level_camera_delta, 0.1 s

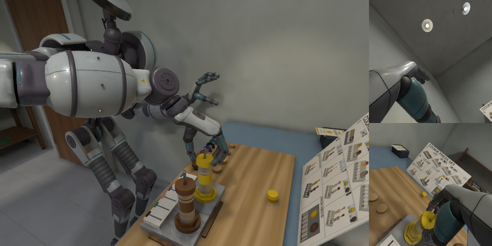R 43 357 545, 0 100 0, 97 0 -23, 45, tips 22 24 153, 34 89 155, 8 88 154. L 144 295 1070, 87 2 -50, 3 100 8, 119, tips 21 14 152, 30 -130 154, 6 -130 154. Base. Camera 543, -2 40 92, 100 5 0

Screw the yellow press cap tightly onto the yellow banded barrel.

R500502500500533500485t501516497i499491498m501494498 L500500500t500500500i500500500m500500500 B500500500
